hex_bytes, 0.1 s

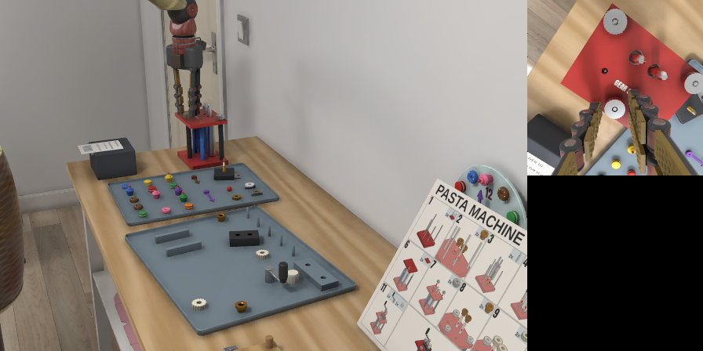R -222 580 1972, 0 100 0, 89 0 -46, 31. Base. Camera 745, 0 37 93, 100 1 0

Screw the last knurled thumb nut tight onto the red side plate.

8008008007FF7FC656C34800800800
